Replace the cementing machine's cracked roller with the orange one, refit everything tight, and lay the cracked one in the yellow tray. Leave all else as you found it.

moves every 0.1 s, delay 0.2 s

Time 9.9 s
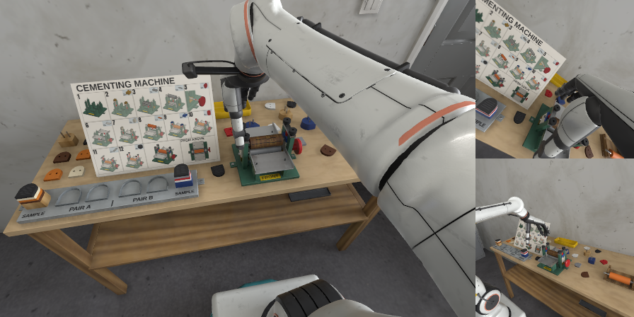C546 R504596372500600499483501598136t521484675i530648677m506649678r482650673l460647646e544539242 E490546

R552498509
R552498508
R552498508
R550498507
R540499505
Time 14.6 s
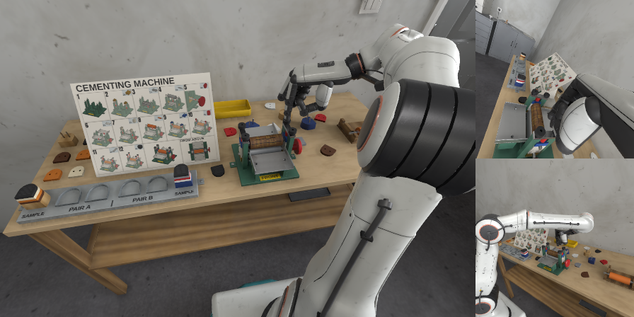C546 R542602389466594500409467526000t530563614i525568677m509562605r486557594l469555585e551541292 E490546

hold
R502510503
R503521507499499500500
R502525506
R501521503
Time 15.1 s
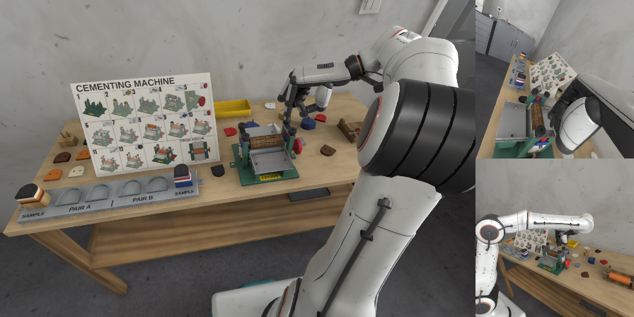C546 R542605390466594500409467526000t530563614i525568677m509562605r486557594l469555585e551541293 E490546

R500511500
hold
hold
hold
R501499489
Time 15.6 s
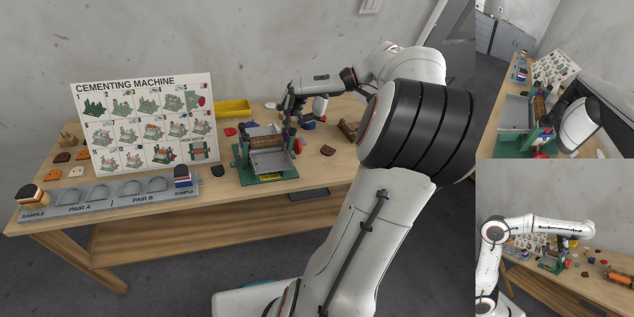C546 R543612391466594499409467526000t530563614i525568677m509562605r486557594l469555585e552543296 E490546

R502499480
R505498476i500498499
R511499479i500498499
R518500487i500497499
R523499496i500496499
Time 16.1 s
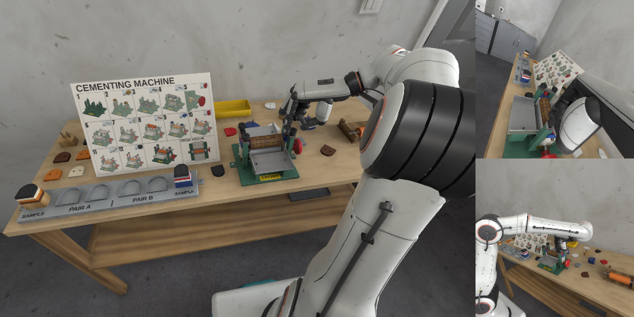C546 R544612383466594499409467526000t530563614i524572678m509562605r486557594l469555585e551541291 E490546

R522499509
R517499520i500496499
R504500526i500497499
R491500521i500498499
R481499512i500501500
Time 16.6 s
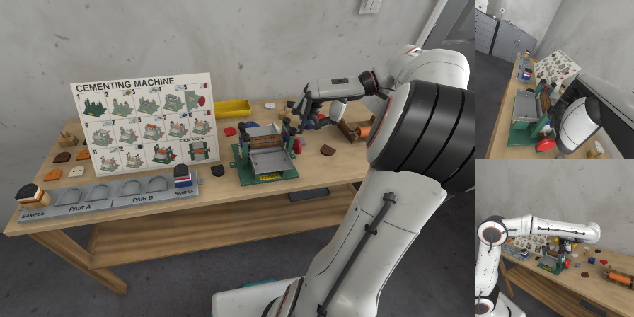C546 R553612386466594499409467526000t530563614i524569677m509562605r486557594l469555585e555543294 E490546

R478499502
R478499490i500502501
R483499480
R494500472i500501500
R508499476i500497499
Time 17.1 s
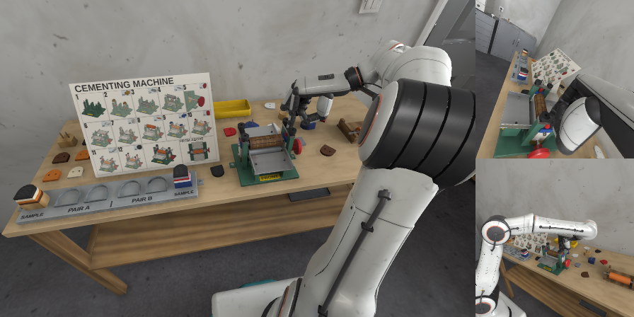C546 R544612389466594498409468526000t530562614i524570678m509562605r486557594l469555585e553543295 E490546

R519499486i500497499
R523499497i500499500
R521500509i500496499
R516499520i500494498
R504499526i500497499
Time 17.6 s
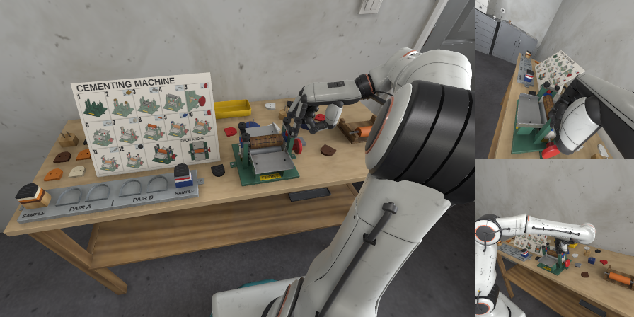C546 R550612381466594499409467526000t530563614i525572678m509562605r486557594l469555585e552541291 E490546

R491500522
R481499513i500501500
R478499502
R479499490
R483499480i499503501
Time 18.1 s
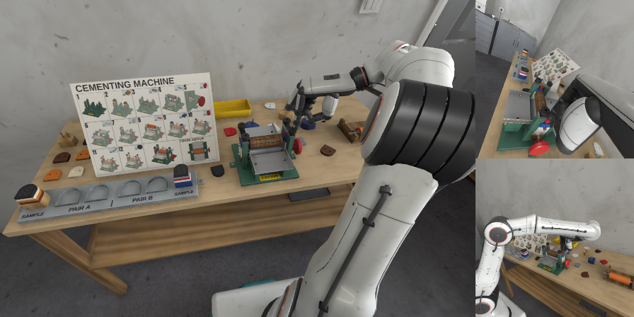C546 R548612391466594498409468526000t530562614i525564675m509562605r486557594l469555585e555544298 E490546

R494499472i500502501
R509499475
R520499486i500497499
R523499497
R521500509i500495498
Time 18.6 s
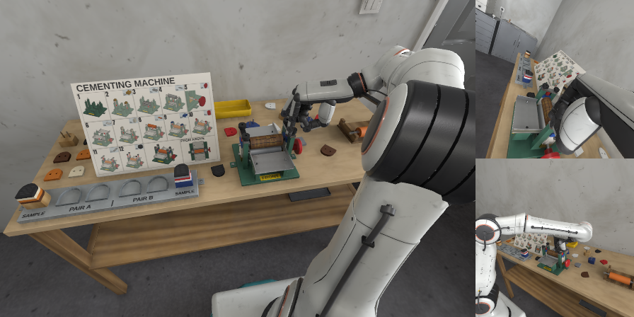C546 R546612382466594500409467526000t530563614i524572678m509562605r486557594l469555585e551540290 E490546

R515499520i500497499
R503500523i500501500
R491499520
R481499512i500502501
R478499502
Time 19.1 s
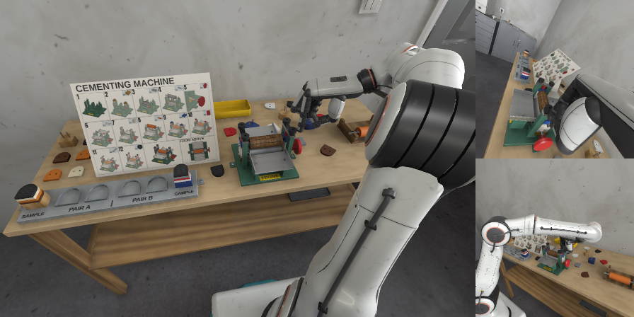C546 R552612388466594498409467526000t530562614i525565676m509562605r486557594l469555585e555544296 E490546

R479499490
R483499479
R494499473i500501500
R508499476i500497499
R519499486i500496499
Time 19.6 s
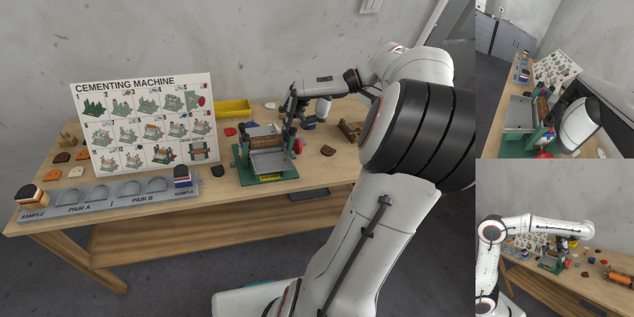C546 R543612386466594499409468526000t530563614i524572678m509562605r486557594l469555585e552542294 E490546

R524499497
R521499509i500496499
R515499520i500497499
R503500523
R490500520i500501500
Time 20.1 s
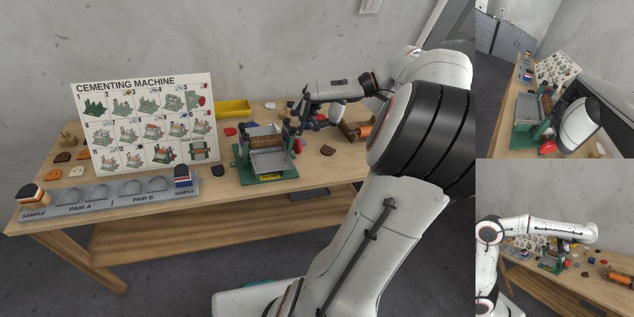C546 R552611384466594499409467526000t530563614i525567677m509562605r486557594l469555585e553542292 E490546

R476500512
R469501504i500502501
R476500499i499503501
R489500497i499503501
Ri499503501
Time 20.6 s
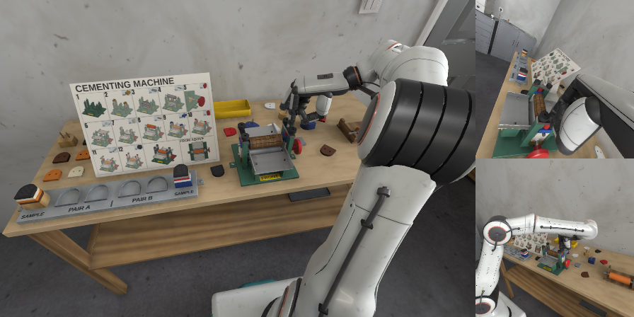C546 R544612391466594498409468526000t530562614i525566676m509562605r486557594l469555585e554544297 E490546

R500499499i500502501
R500499497
R500498489
R501497481
R506497477
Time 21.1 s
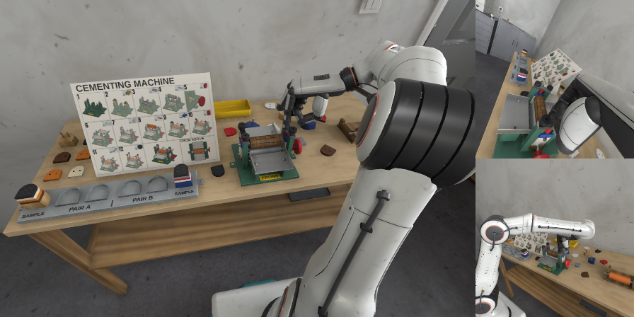C546 R543612390466594499409468526000t530563614i525568677m509562605r486557594l469555585e552543296 E490546

R511499479
R518499487
R523499496i500496499
R521499509i500495498
R516499520i500494498
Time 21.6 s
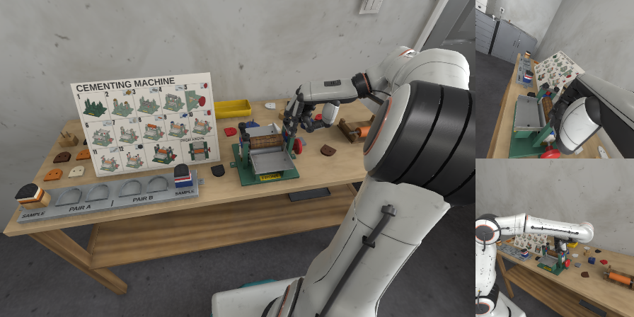C546 R548612381466594499409467526000t530563614i524572678m509562605r486557594l469555585e551540290 E490546

R503500524
R491500520i500502501
R481499512500500500500
R477499502
R475499490
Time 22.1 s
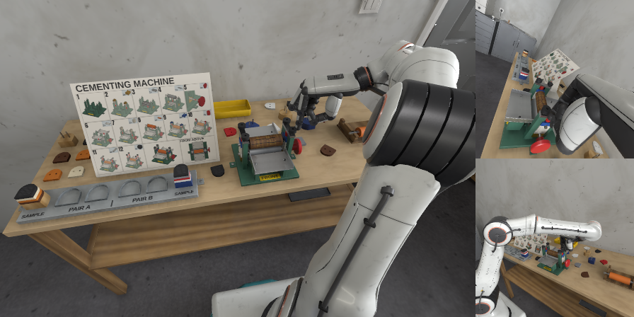C546 R551612390466594498409467526000t530562614i525565676m509562605r486557594l469555585e556544297 E490546

R476497481i499505502
R485487484i500501500
R495476499
R499480521i499500500
R498492537i500498500
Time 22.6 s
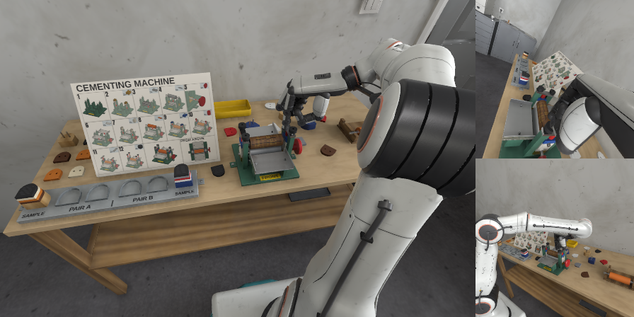C546 R541608386466594499409467526000t530563614i524569677m509562605r486557594l469555585e551541292 E490546

R497504541i500498500
R497511534
R498517519
R499519505
R500512499
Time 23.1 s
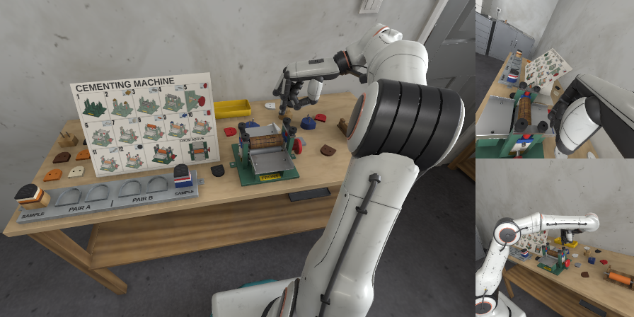C546 R540608403466594497409468526000t530563614i525567677m509562605r486557594l469555585e554548305 E490546

R500503499
hold
hold
R499499490
R500500481
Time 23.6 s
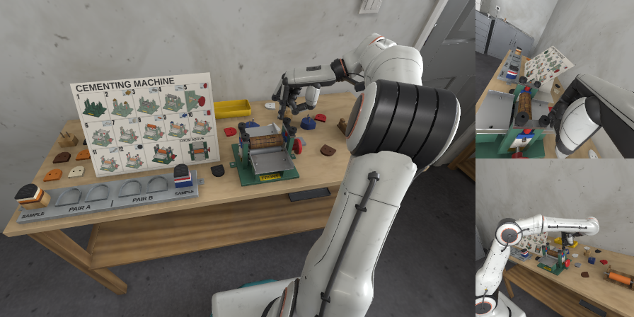C546 R540612404466594498409467526000t530563614i525567677m509562605r486557594l469555585e555548307 E490546

R505499477
R511499478
R519499486
R524500496i501495499
R522500509i501495498
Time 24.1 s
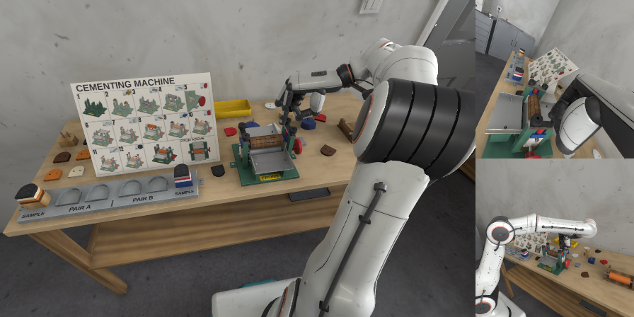C546 R543612395465594499409467526000t530563614i524572678m509562605r486557594l469555585e554545300 E490546

R517500520i500496499
R504500525i499500500
R491500521i500500501
R481499512i500502501
R478499501i500501500
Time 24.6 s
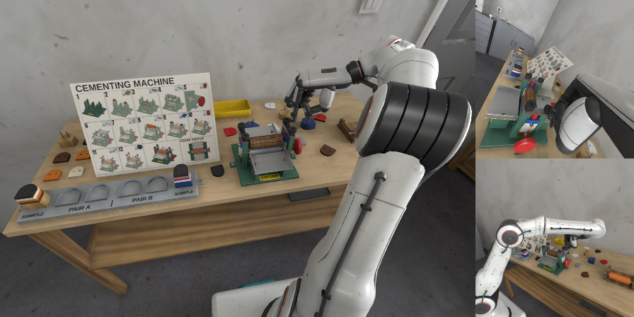C546 R549612402465594498409467526000t530563614i525566676m509562605r486557594l469555585e558549306 E490546

R480499490i499502501
R485499480
R496498475
R508499478i500498500
R518499487
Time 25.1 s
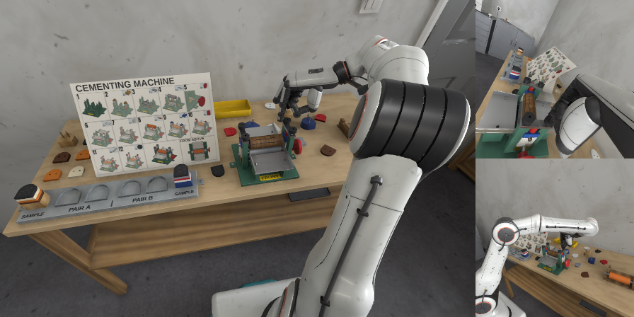C546 R541612399466594498409467526000t530563614i524572678m509562605r486557594l469555585e554547304 E490546

R523499496i501497499
R522499509i501493498
R517499520i501493498
R506500527i499498499
R492501522i500499500
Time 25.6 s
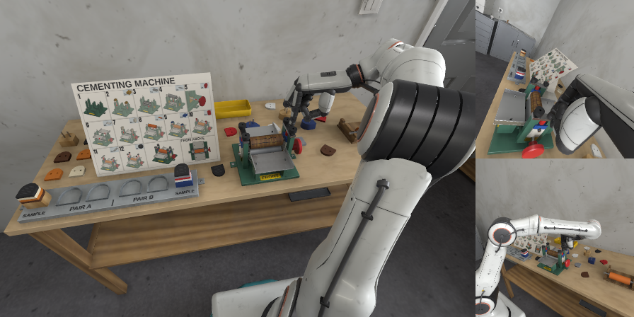C546 R549612397465594499409467526000t530563614i525566676m509562605r486557594l469555585e556546302 E490546

R482499512i499502501
R477499502
R479499490
R484499480
R496499475
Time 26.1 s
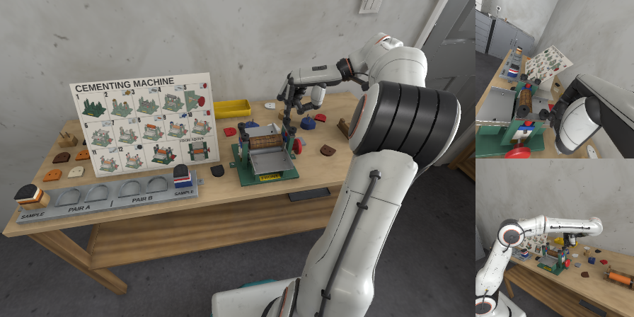C546 R543612404466594498409467526000t530563614i525567676m509562605r486557594l469555585e556550308 E490546

R508499478i500498499
R519499486
R523499496i501493498
R522499509i502488496
R518499520i501492497
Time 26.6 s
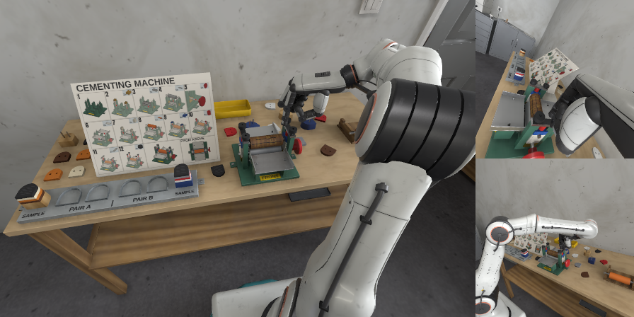C546 R545612394465594499409467526000t530563614i523576679m509562605r486557594l469555585e554545300 E490546

R506499527i500497499
R492500522i499503502
R481499512i499503501
R478499502
R480499490
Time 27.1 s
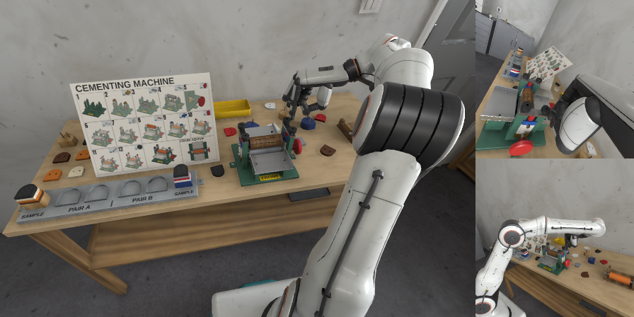C546 R548612404465594498409467526000t530563614i525566676m509562605r486557594l469555585e558550308 E490546

R485499480
R496499474i500501501
R509499476
R519499486i500497499
R523499497i501494498
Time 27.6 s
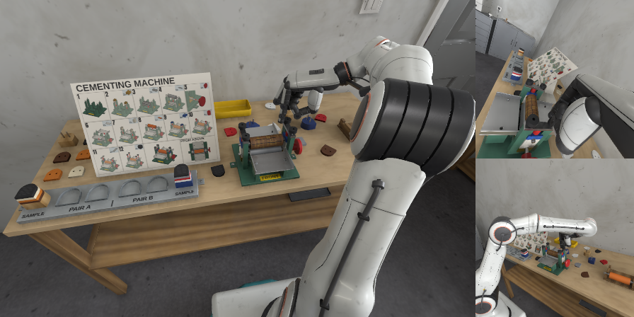C546 R541612397466594499409467526000t530563614i524572678m509562605r486557594l469555585e554546302 E490546

R522499509
R517499520i501493498
R505500526i500497499
R490501521i499500500
R477500512i499502501
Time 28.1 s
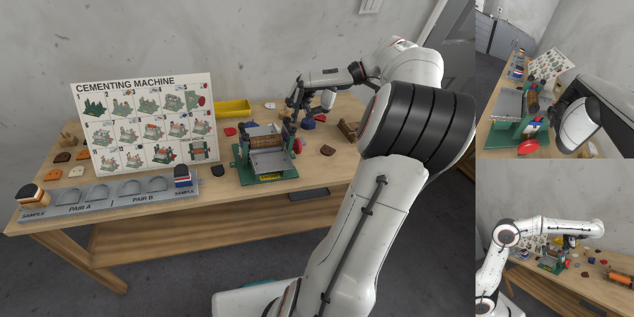C546 R550612400465594498409467526000t530563614i525567676m509562605r486557594l469555585e557548304 E490546

R470500504
R476500499i499505502
R489500497i499504501
Ri500502501
hold
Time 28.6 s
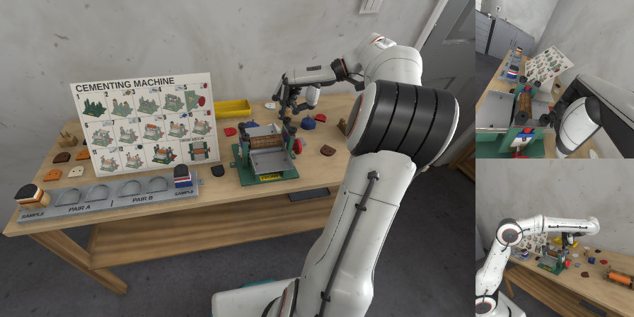C546 R540612404466594498409468526000t530563614i525567677m509562605r486557594l469555585e555549307 E490546

R500499498i500499500
R500498490
R501498482
R505498477
R511498479
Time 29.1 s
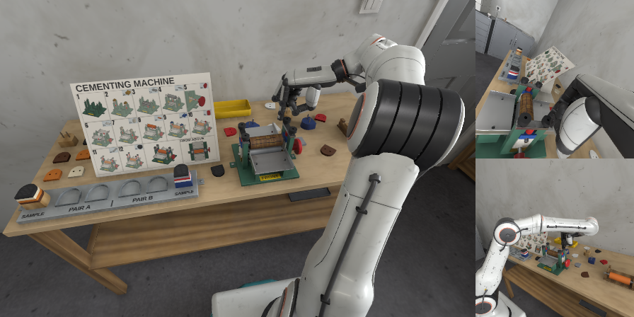C546 R540612401466594498409467526000t530563614i524568677m509562605r486557594l469555585e554548305 E490546

R519498486
R524499496i501495498
R522499509i501494498
R516499520i500496499
R503500523i500501500
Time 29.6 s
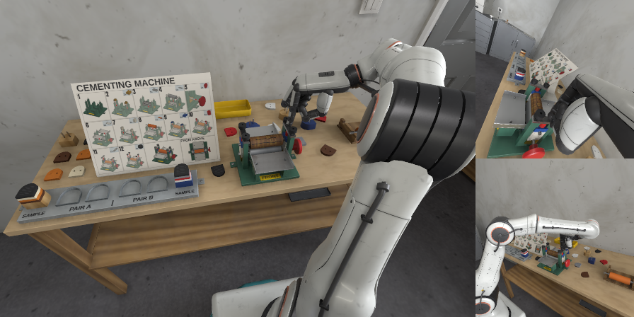C546 R548611395465594499409467526000t530563614i525566676m509562605r486557594l469555585e555545300 E490546

R491500521i499503501
R480499514
R476497508i500499500
R481484503i500501500
R488473499i500501500
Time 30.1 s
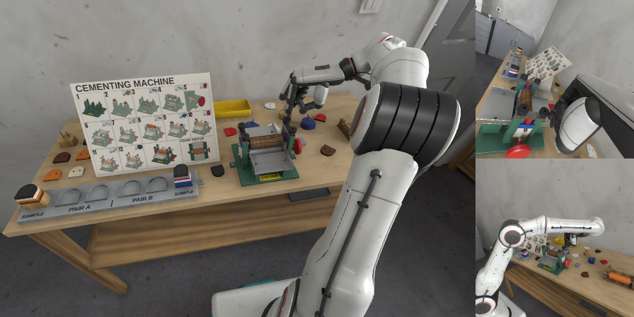C546 R545612405466594497409467526000t530563614i524567677m509562605r486557594l469555585e557550308 E490546

R478474494
R461484491i500499500
R451493489
R450498488i500500501
R450499488i500501500
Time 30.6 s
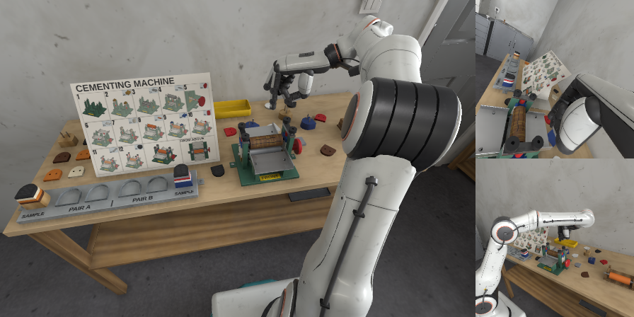C546 R530602403466594498409468526000t530563614i524568677m509562605r486557594l469555585e552546304 E490546

R451501488
R459509490i499502501
R470518493
R485523496i500502501
R496522498
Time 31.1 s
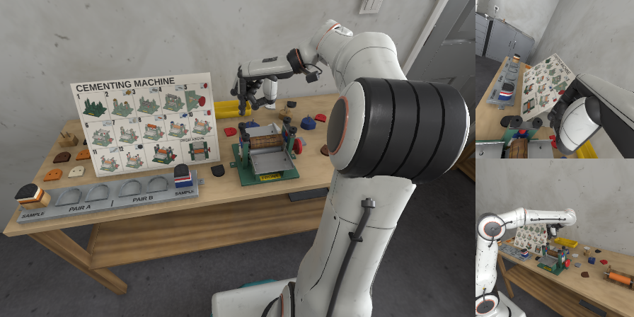C546 R506605398467594498409468526000t530562614i525566676m509562605r486557594l469555585e543541295 E490546

R500514499
R501505500
hold
hold
R500499490
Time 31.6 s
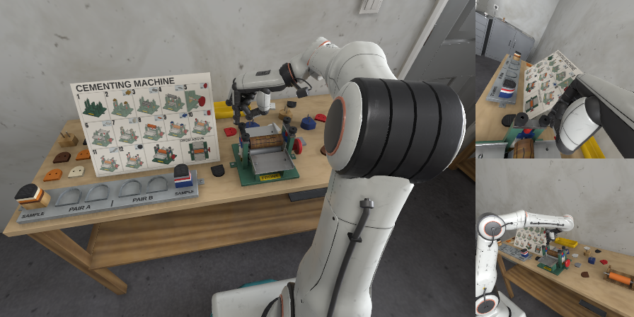C546 R504612397466594498409467526000t530563614i525567676m509562605r486557594l469555585e542541295 E490546

R500499481
R505499477
R512500478
R519500486i500498499
R524499496i500497499
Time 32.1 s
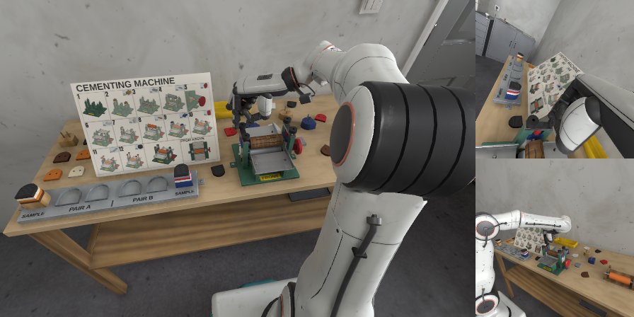C546 R504612390465594499409467526000t530563614i524571678m509562605r486557594l469555585e542539289 E490546

R522499510i500497499
R517499520i499500500
R504500524
R492500521i499502501
R482500512
